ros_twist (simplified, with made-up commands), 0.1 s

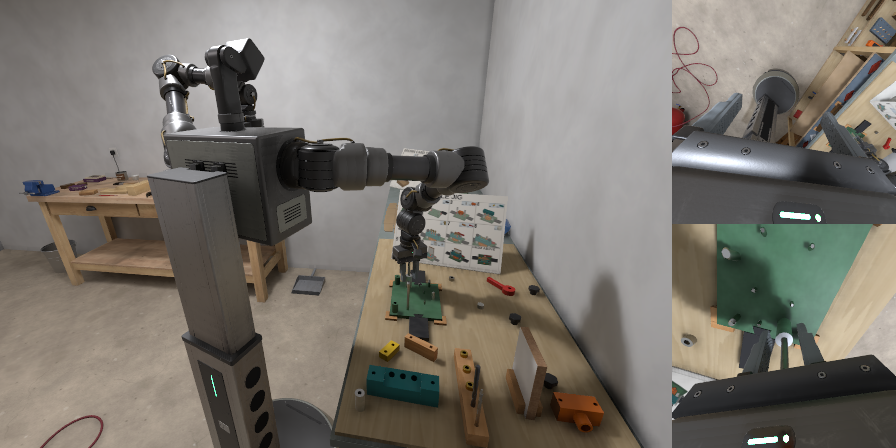R 405 -374 69, 1 0 -100, -76 65 -1, 36. L 360 260 488, 1 0 -100, 57 -82 0, 110. Base. Camera -579 -712 691, 78 50 -37, 52 -85 -5

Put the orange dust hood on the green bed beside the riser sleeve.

right_twist: {linear: {x: 0.000, y: 0.000, z: 0.040}, angular: {x: 0.00, y: 0.00, z: 0.00}}
right_gripper: {position: 0.036}
left_twist: {linear: {x: 0.000, y: 0.000, z: 0.000}, angular: {x: 0.00, y: 0.00, z: 0.00}}
left_gripper: {position: 0.110}
cmd_vel: {linear: {x: 0.000, y: 0.000}, angular: {z: 0.00}}
